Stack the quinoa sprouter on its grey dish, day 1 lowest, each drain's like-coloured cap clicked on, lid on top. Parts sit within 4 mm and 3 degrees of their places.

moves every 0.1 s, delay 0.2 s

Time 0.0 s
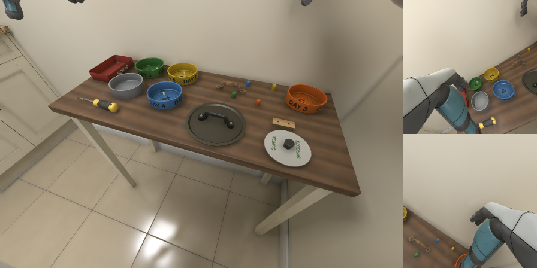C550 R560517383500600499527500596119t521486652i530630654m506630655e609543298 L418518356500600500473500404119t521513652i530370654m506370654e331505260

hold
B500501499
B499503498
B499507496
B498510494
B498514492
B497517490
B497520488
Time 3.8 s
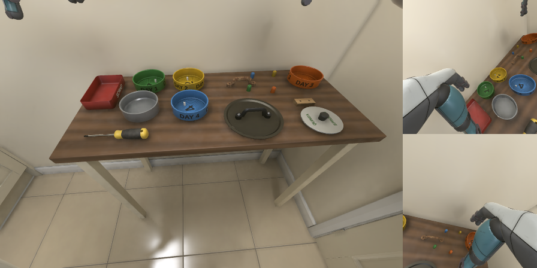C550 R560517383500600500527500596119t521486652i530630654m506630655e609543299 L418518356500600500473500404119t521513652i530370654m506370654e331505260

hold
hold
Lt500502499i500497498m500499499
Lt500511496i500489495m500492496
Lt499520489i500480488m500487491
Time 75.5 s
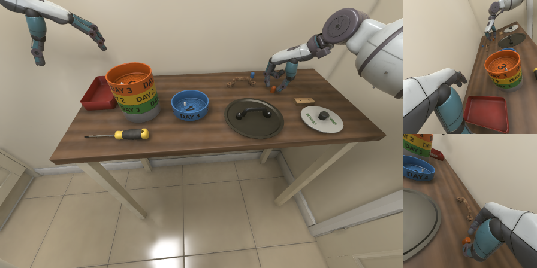C550 R570592394500600500430500571012t522535653i524581655m509554593e635547274 L396556381500600500422500437119t521530642i530354643m506354644e329530268

Rt499504500i500496500
Ri500496500
Rt499504500i500496500
Rt500504500i500496500
Rt500504500i500495500
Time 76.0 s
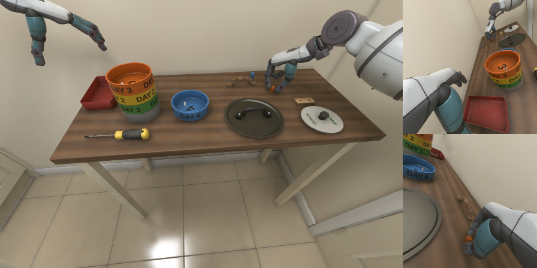C550 R570592394500600500430500571005t521540653i524575655m509554593e635547274 L396556381500600500422500437119t521530642i530354643m506354644e329530268

Rt501502499i501497499
Rt501506498i501494498m500500497
Rt501510497i501491497m500499496
Ri501491497
R500499500t501510497i502490497m500500496
R500495500m500500496
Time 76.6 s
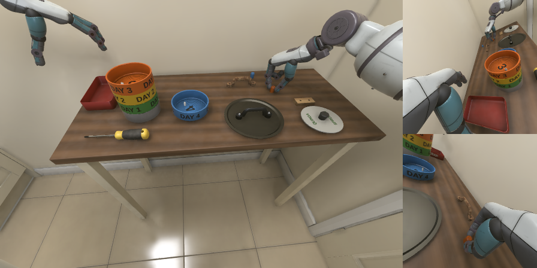C550 R570592394500600500430500571002t521541653i524574655m509554590e635547274 L396556381500600500422500437119t521530642i530354643m506354644e329530268

R498490499m500500496
R490482497m500500496
R480477495
R468473493m500500496e496484507
R459473490500499500500e494483509
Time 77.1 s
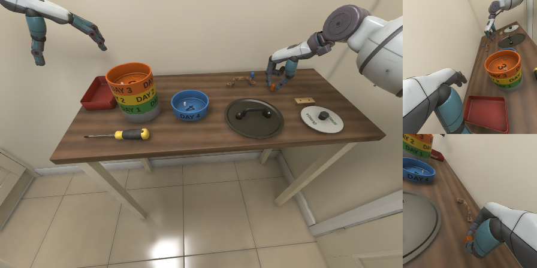C550 R566585393499600500430500571002t521542653i525573655m509554584e635545275 L396556381500600500422500437119t521530642i530354643m506354644e329530268

R453474489m500500497e492485510
R452477488500499500500e489487513
R452479488m500501498e487488515
R451479488500499500500e486488515
R450480487e484487516
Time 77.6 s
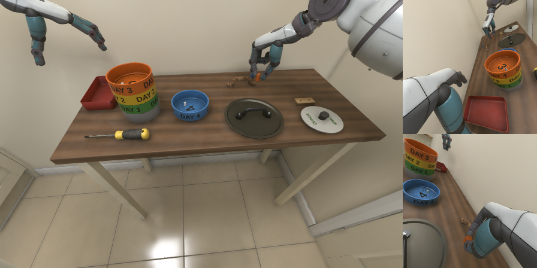C550 R543572387500600500429500571002t521542653i525573655m509554580e630536281 L396556381500600500422500437119t521530642i530354643m506354644e329530268

R450480487500499501500e483486516
R450482487499498501500
R450482488
R449483488500499500500
R449484487e475485519
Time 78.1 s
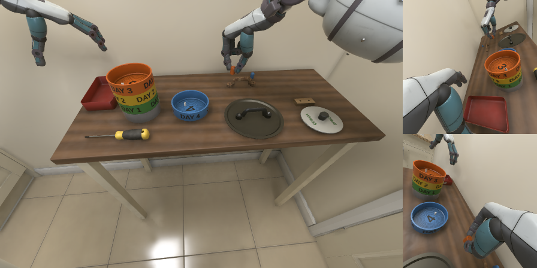C550 R516562380500600499428500569002t521542653i525573655m509555579e620530290 L396557381500600500422500437119t521530642i530354643m506354644e329530268

R449484487500499501500e474482518
R449484487500499501500
R449484487
R449487487500499500500
R449487487e467486517
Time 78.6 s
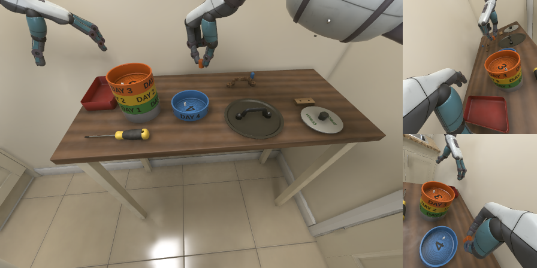C550 R489554373500600499427500568002t521542653i525573655m509555579e606522300 L396557381500600500422500437119t521530642i530354643m506354644e329530268

R448487487501499500500e465483516
R448488487501499501500e464485515
R448490487500498501500
R449492487
R450496487
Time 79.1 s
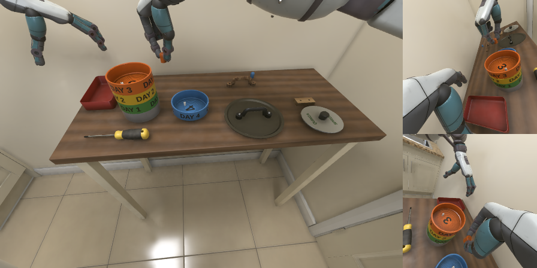C550 R462547366500600500425500567002t521542653i525573655m509555579e587515308 L396556381500600500422500437119t521530642i530354643m506354644e329530268

R455499489e463491510
R461503490501499500500e470492507
R471508492
R481514495
R490511498
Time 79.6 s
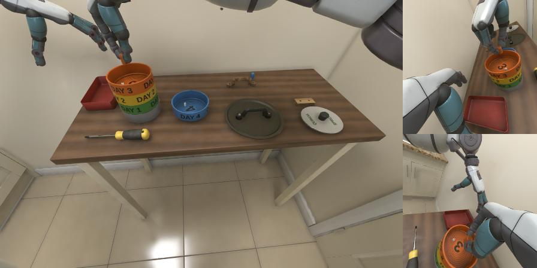C550 R440548360500600500425500566002t521542653i525573655m509555579e569511313 L396556380500600500422500437119t521530642i530354643m506354644e330530268

R497509499t502509498i501490497m500501500
hold
R500502500
hold
hold
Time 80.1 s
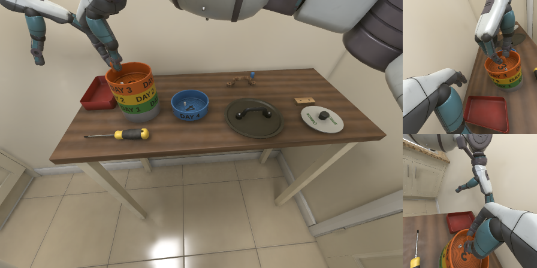C550 R437551359500600500424500566003t522541653i524573655m509556579e567513314 L396556380500600500422500437119t521530642i530354643m506354644e329530268

hold
R501503499
R502507497
R502511497
R502513498
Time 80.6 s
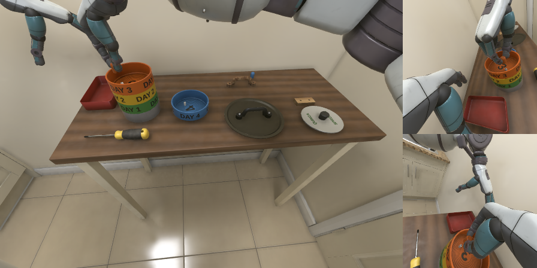C550 R437553359500600500425500566003t522541653i524573655m509556579e568514314 L396556380500600500422500437119t521530642i530354643m506354644e329530268

R501513499
R501511500
R500509502
R499508504
R499507504
